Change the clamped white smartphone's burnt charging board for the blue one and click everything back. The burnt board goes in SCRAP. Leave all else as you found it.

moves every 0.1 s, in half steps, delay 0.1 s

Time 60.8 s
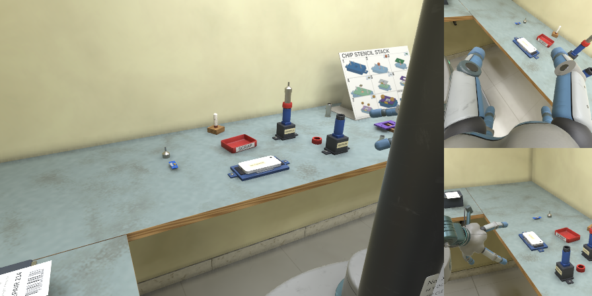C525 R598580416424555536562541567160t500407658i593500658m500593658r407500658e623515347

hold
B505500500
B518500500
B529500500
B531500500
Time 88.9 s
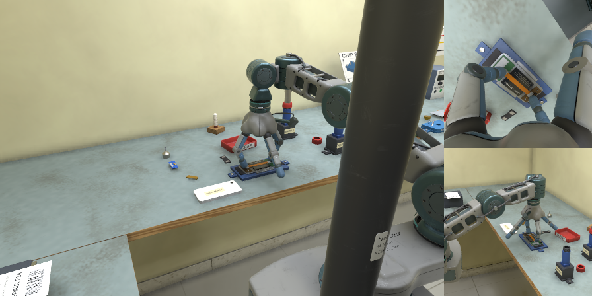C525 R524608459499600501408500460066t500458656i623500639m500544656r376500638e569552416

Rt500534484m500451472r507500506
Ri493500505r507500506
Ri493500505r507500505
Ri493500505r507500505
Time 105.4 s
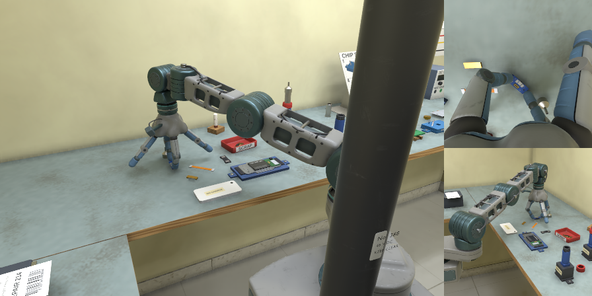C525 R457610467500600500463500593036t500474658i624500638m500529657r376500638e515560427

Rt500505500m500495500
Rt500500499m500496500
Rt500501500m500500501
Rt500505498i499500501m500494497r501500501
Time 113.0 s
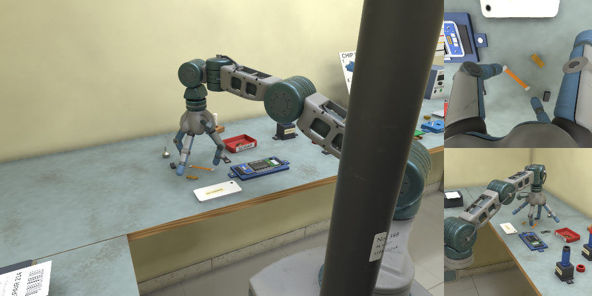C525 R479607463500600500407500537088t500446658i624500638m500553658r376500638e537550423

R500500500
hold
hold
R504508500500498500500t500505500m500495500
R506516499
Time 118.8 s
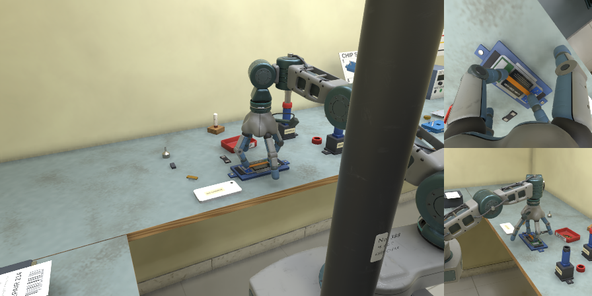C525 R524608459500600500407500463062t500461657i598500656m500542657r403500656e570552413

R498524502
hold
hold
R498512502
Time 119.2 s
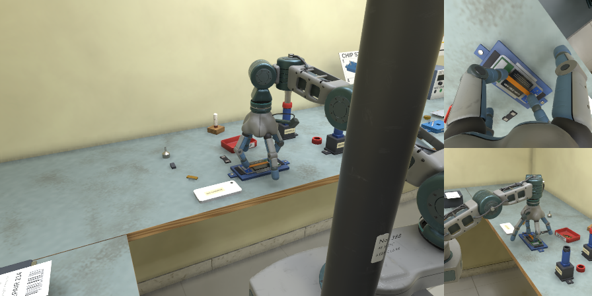C525 R524608458499600501407500463062t500461657i598500656m500542657r403500656e570552413

R498500502
R498498502
hold
hold
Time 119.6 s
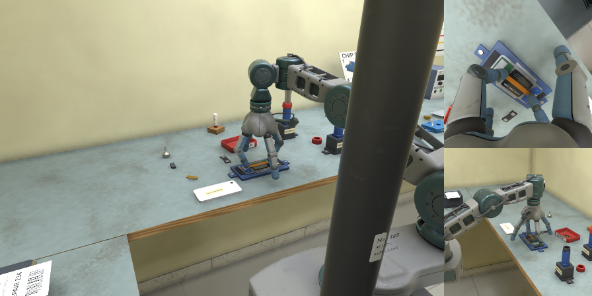C525 R524608459500600499407500463062t500461657i598500656m500542657r403500656e570551413

Rt500517495i502500499m500473491r498500499
R498500500t500506498i512500493m500487496r487500493
Rt500493500i521500487m500504499r479500487
Rt500488501i519500487m500510500r482500489
Rt500487501i514500490m500512501r486500490
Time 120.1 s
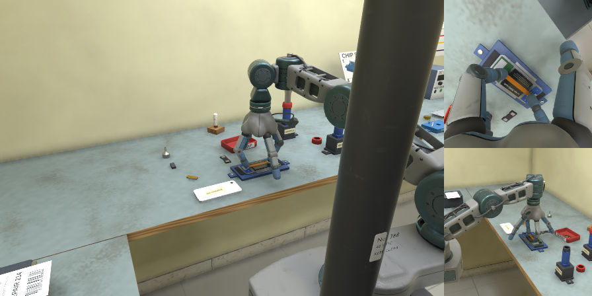C525 R524608458500600500407500463064t500458657i611500648m500542657r389500648e570551413

Rt500489501i510500492m500510501r490500492
Rt500493500m500509501
Rt500502500m500501501
R498492500t500512500m500489500
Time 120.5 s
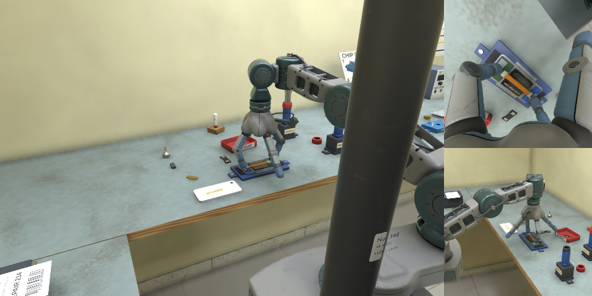C525 R524608459500600500407500463088t500445658i624500639m500552658r377500639e570551413

R492478499m500488500
R471472496500508500500t500512500m500487500
R446478489500516500500t500509500m500491500
R428486485500526500500t500507498i499500501m500491497r501500500
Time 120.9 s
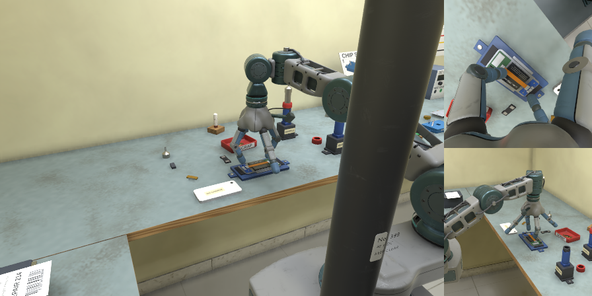C525 R520603458500600500406500467062t500459658i624500638m500540658r376500639e569548414

R421492484500534500500t500506500i499500500m500494500r499500499
R422494486502538500500t500504499m500493498r501500500
R422498486502540500500t500499501i501500499m500501501r499500499
R421500484500540500500t500503499i501500500m500495499r500500501
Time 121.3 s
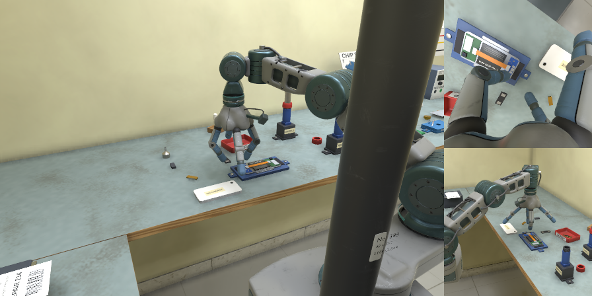C525 R503602455500600500400500492047t500466657i623500639m500532657r377500638e559545414

R421500484500538500500t500500501m500501501r499500499
R421502484502538500500t500505498i498500502m500493498r501500501
R423504483502538502500t500500501i499500500m500502501r500500499
R428506487500532502500i500500499r500500499
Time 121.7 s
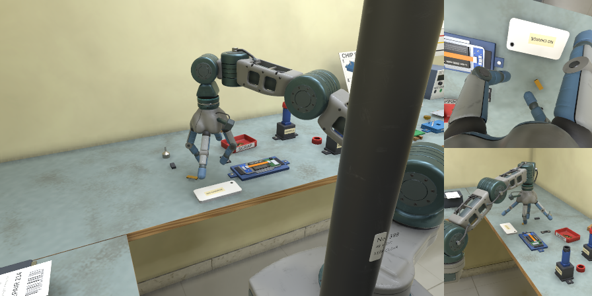C525 R487602451501600500402501521043t500468657i623500639m500530656r376500639e547545415

R434510488500524502500i501500499r499500499
R450516490502514500500
R471518494502506500500r501500501
R488516498r500500501
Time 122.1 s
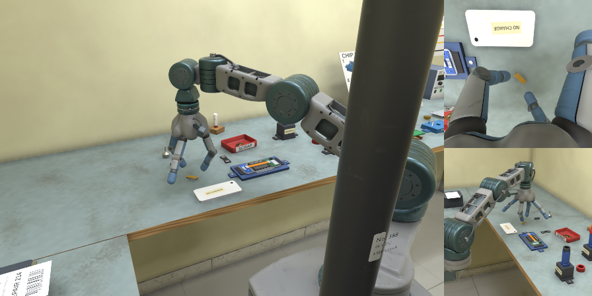C525 R474605449501600500407501536047t500467658i624500638m500533657r376500638e537548416

R496510500
R498504500
R500502500
hold
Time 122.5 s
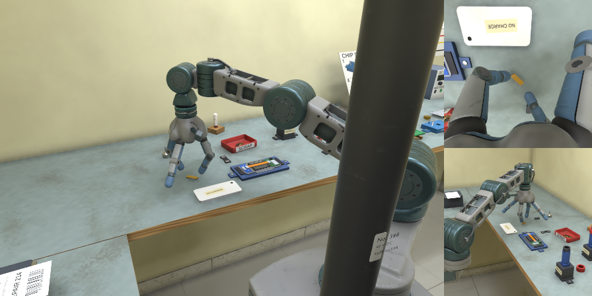C525 R473607449500600500407500536047t500467658i624500638m500533657r376500638e536551416

hold
R502508500t500503500m500498500
R502516498t500506500m500495500
R502520498
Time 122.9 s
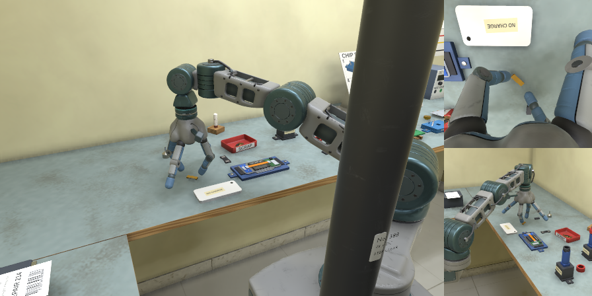C525 R473608449500600500407500536045t500468658i624500638m500532657r376500638e536552416

R500518498t500506500m500495500
R500514500t500506500m500495500
R500510500t500506500m500495500
R500506500t500506500m500495500
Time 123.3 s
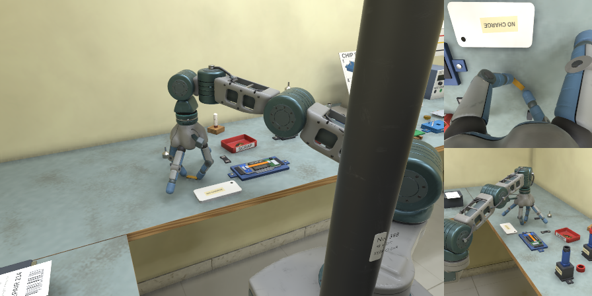C525 R473612448500600500407500536031t500476658i624500638m500526657r376500638e536556416

R500504500t500506500m500495500
Rt500501500m500499500
R500504500t500505497i498500502m500492496r501500501
Ri495500504r503500502
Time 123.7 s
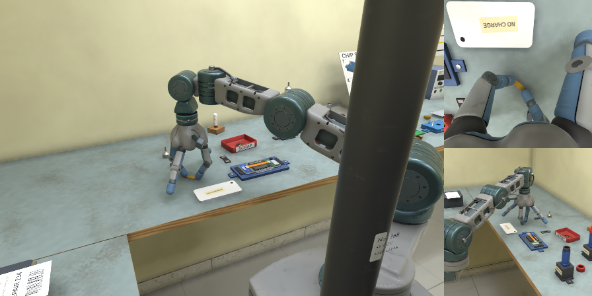C525 R473612448500600500407500536024t500480658i624500638m500523658r376500638e536556416

Rt500507497i494500505m500491496r504500503
Ri495500504m500492497r504500503
Rt500504499i495500504m500493498r505500504
Rt500504498i495500504m500492497
Rt500505498i495500504m500491497r504500504
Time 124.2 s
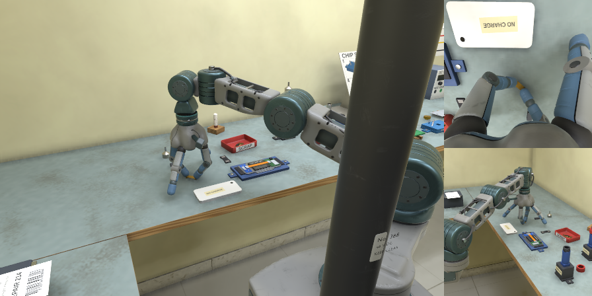C525 R473612448500600500407500536015t500484656i618500643m500518656r381500642e536556416

Rt500506497i495500504m500490495r505500504
Rt500507497i495500503m500489495r507500505
R500502500i496500503m500488494r504500503
R502490502t500508496i497500502m500486493r504500503
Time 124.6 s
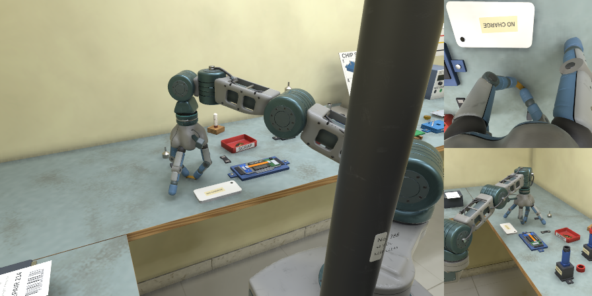C525 R473612448500600500407500536015t500484656i612500648m500518656r386500647e536556416

R506476501498502500500t500509496i497500502m500485493r504500503
R527460507500508502500t500510495m500484492r503500502
R550456512500514500500t500511494i497500502m500483491
R568466516500524500500i496500502m500482490
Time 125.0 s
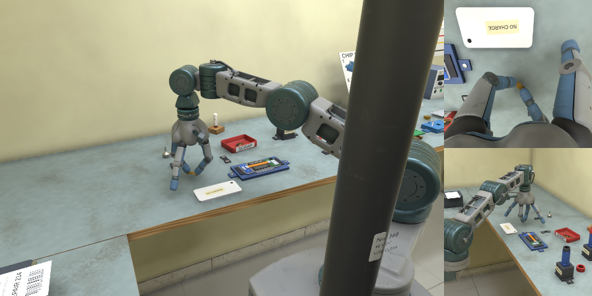C525 R475607449500600500408500538015t500484656i609500650m500518656r391500650e538551415

R575478517500532500500t500512493i496500502m500481489r502500501
R581486520500536500500t500513493i496500502m500480488r503500502
R583492520500536500500t500514493i496500502m500479488r504500502
R583498520498536498500t500514492i496500502m500477487r504500502
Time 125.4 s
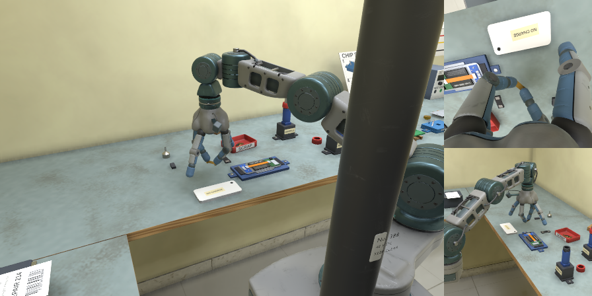C525 R491601453499600500418499557015t500484656i604500652m500518656r393500651e550546412

R583498520498536498500t500515492i496500502m500477486
R581500520500536500500i496500502r505500502
R581500520500536500500r505500502
R581502520500536500500r505500502
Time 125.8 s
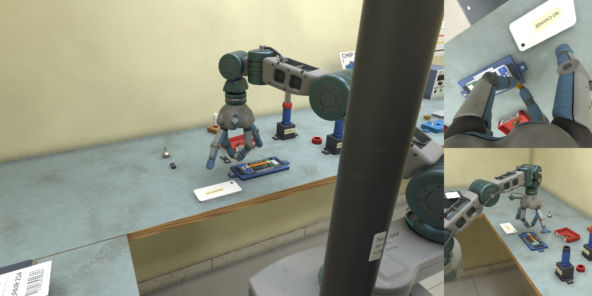C525 R509601457499600500436500577015t500484656i600500654m500518656r397500653e561545408

R581504520500534498500
R575504517500526498500
R564506516500518500500
R546512512500510500500
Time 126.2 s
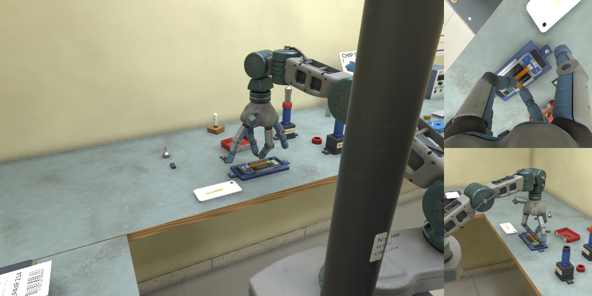C525 R526602461500600500457500590015t500484656i599500655m500518656r402500655e570546405

R527514507
R510514503
R504510501
R500504500
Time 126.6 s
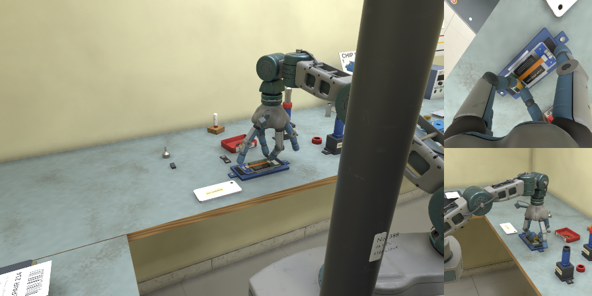C525 R533604463500600500461500592015t500484656i599500655m500518656r402500655e573548404

hold
hold
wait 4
R500502500
R502506500
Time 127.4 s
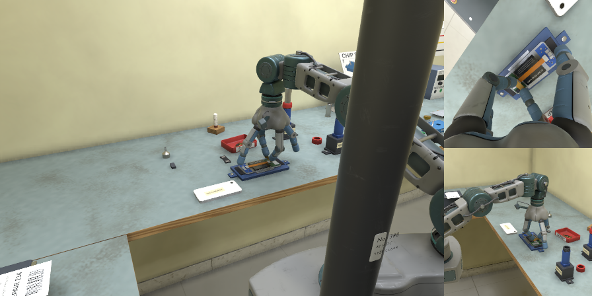C525 R533605463500600500460500592015t500484656i599500655m500518656r402500655e573549404

R502508500
R500508500
R500506502
R500506502
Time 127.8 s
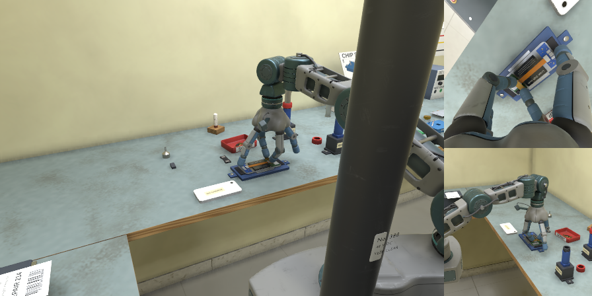C525 R533606463500600500460500592015t500484656i599500655m500518656r402500655e573550404

R500510500
R500512500
R500514500
R498518502
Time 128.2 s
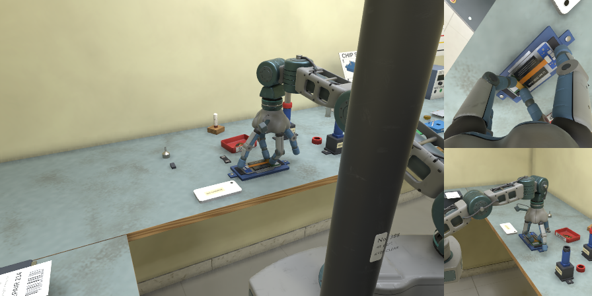C525 R533608462500600500460500592015t500484656i599500655m500518656r402500655e572552404

R498524502
R498528502
hold
hold
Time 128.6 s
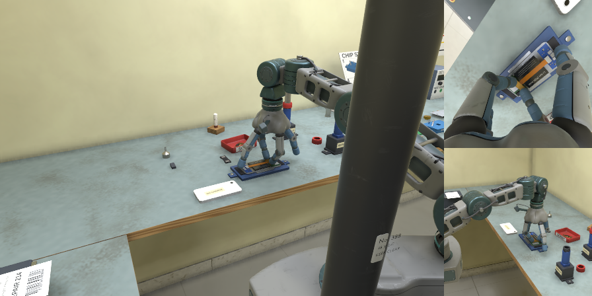C525 R533608462500600501461499592015t500484656i599500655m500518656r402500655e572553404

R498512502
R498498502
R498496502
hold
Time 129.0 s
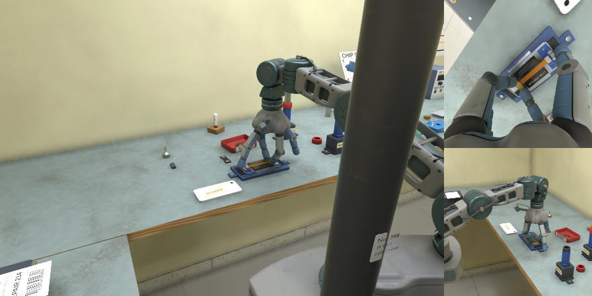C525 R533608462500600500460500592015t500484656i599500655m500518656r402500655e572551404

hold
Rt500515492
R500498502t500508495i506500497m500485492r494500497
R500500502t500496499i515500491m500500498r486500492
Rt500487501i520500488m500511501r481500488
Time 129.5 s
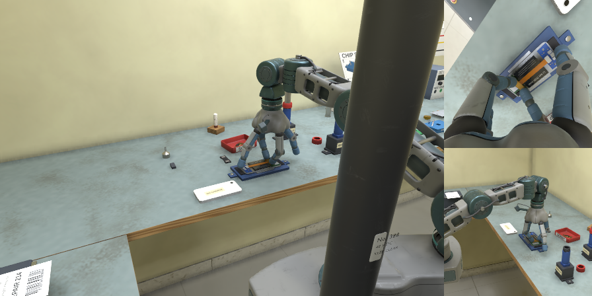C525 R533608463500600500460500592015t500484656i599500655m500518656r401500655e572551404

Rt500485502i518500488m500514502r484500489
Ri514500489r489500492
Rt500496501m500506502r494500495
Rt500492500m500509501r496500497
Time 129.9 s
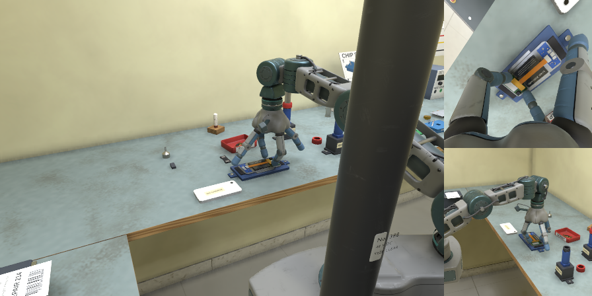C525 R533608463500600500460500592040t500470657i620500642m500529657r383500643e573551404

Rt500491500m500510500r497500498
Rm500509500
Rt500496500r498500498
R498496500r498500498
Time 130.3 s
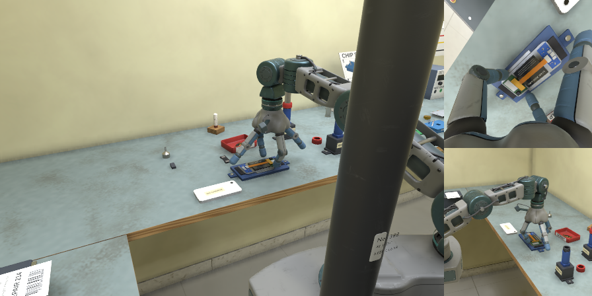C525 R533608463500600500460500592058t500461657i624500638m500538658r378500640e573552404

R498484500
R489474505
R464474515
R435478526
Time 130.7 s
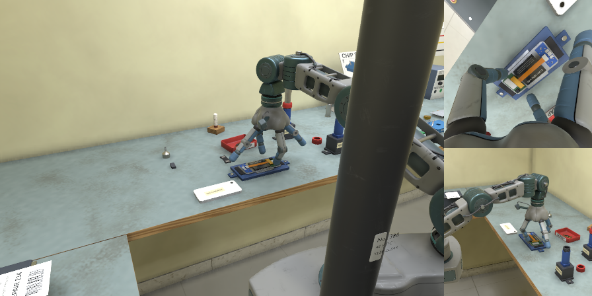C525 R532604463500600500460500592061t500460657i624500638m500540658r377500638e572548405

R416486535
R408494540
R404502540
R408506536
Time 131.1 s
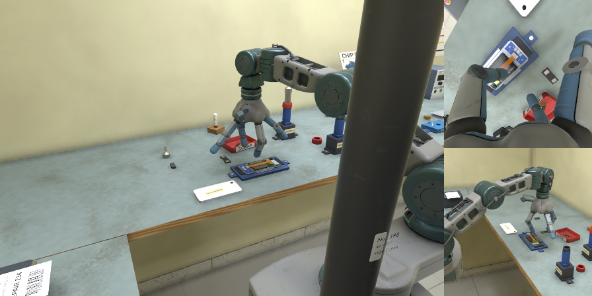C525 R516601470500600500461500592061t500460657i624500638m500540658r377500638e562545416

R423514530
R444518523
R469518514
R489518505
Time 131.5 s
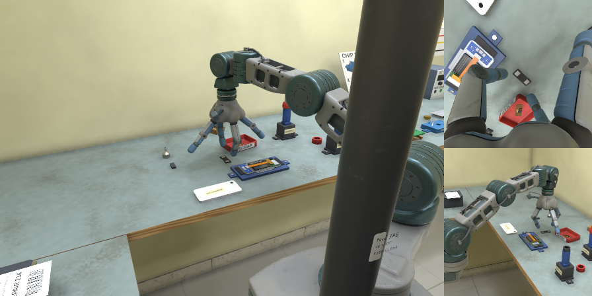C525 R500604477500600500461501592061t500460657i624500638m500540658r377500638e549548425

R498512500
R500508500e505502507
hold
hold
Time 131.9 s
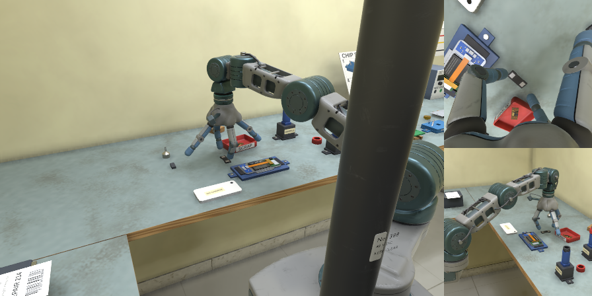C525 R498607477500600500461500592061t500460657i624500638m500540658r377500638e548551426

hold
R500508498t500502500m500497500
R500516498t500505500m500495500
R500520498m500495500
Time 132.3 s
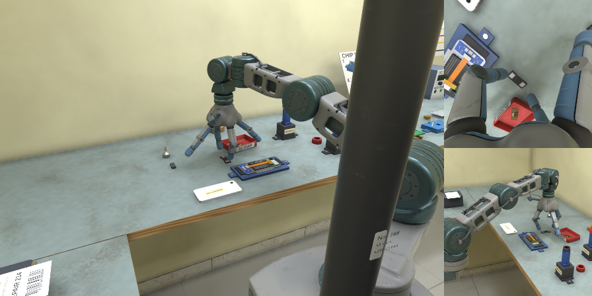C525 R498608477500600500460500592061t500460657i624500638m500540658r377500638e549552427

R500518500t500505500m500495500
R500514500t500505500m500495500
R500510500t500505500m500495500
R500506500t500505500m500495500
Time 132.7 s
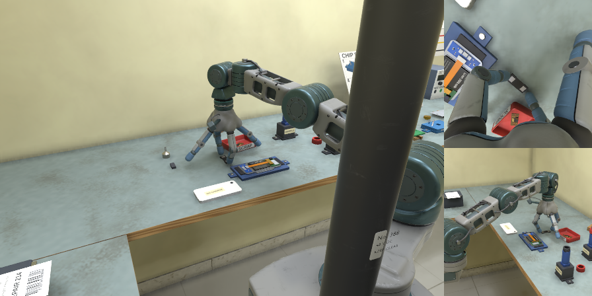C525 R498612477500600500460500592048t500466657i624500638m500534658r377500638e549556427

R502504500t500505500m500495500
Rt500505500m500495500
Rt500501500m500499500
Rt500506498i499500501m500490497r501500501
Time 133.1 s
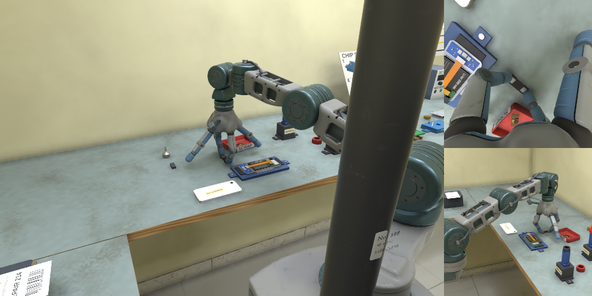C525 R499612477500600500460500592038t500472658i624500638m500529658r377500638e549556427

Rt500507497i497500503m500489496r502500502
Rt500508497i495500504m500488495r503500503
Ri495500504m500491496r504500504
Rt500506498i495500504m500489496r506500505
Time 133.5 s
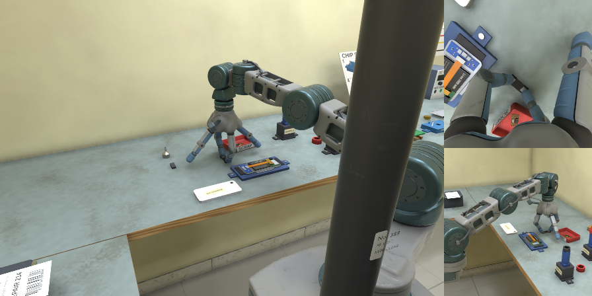C525 R499612477500600500460500592030t500475656i621500641m500524656r379500640e549556427

Rt500507497i493500505m500488495r507500505
Rt500508497i493500505m500487494r507500505
Rt500509496i493500505m500486493r507500505
R500502500t500510496i494500504m500485493
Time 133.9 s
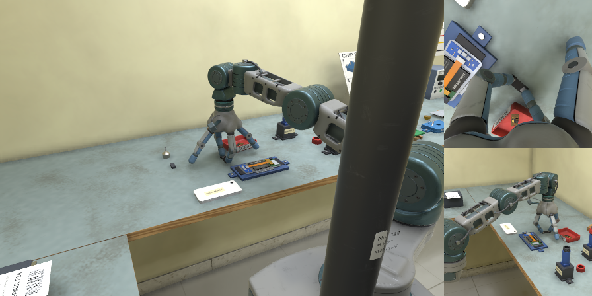C525 R499612477500600500460500592030t500475656i613500646m500524656r386500646e549556427

R500490500i494500504m500483492r506500504
R501474496t500511495i494500504m500482491r506500504
R514454480
R527444460t500513494i495500503m500480490r505500503
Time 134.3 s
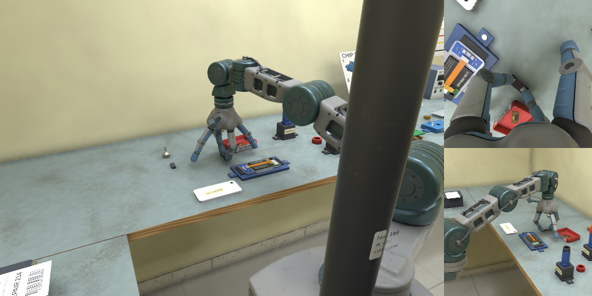C525 R499608476500600500460500592030t500475656i607500651m500524656r393500651e549554426

R543458438i496500502m500479489r505500502
R551480423t500514494i496500502m500478489r504500502
R553498423t500515493i496500502m500477488r504500502
R546506434i496500502m500476487r503500502
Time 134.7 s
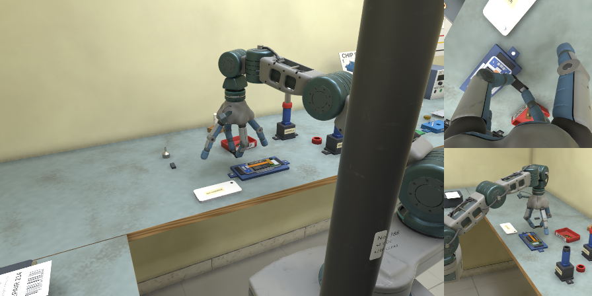C525 R508601463500600501461499592030t500475656i602500653m500524656r398500653e558546415

R529516456
R513520476i497500501r503500501
R505518491
R502512498
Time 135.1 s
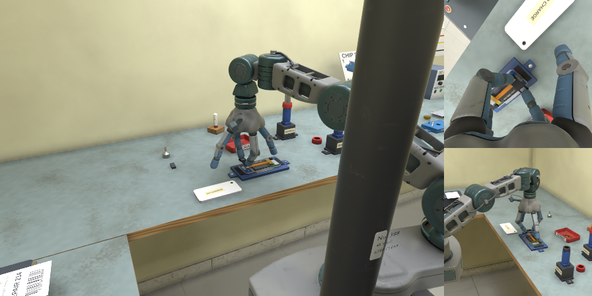C525 R513604455500600501460499592030t500475656i598500655m500524656r401500655e563548404

hold
R500502500
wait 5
R500502500
R500506500
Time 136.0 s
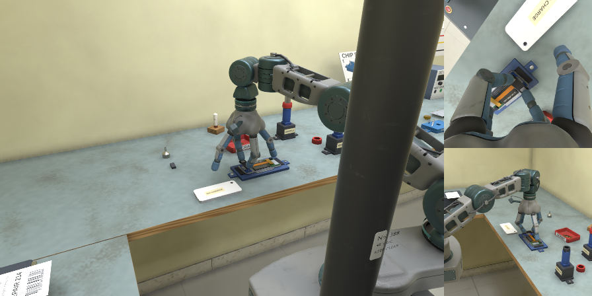C525 R514605454500600500460500592030t500475656i598500655m500524656r402500655e563549404

R500508500
R500508500
R500508500
R500508500
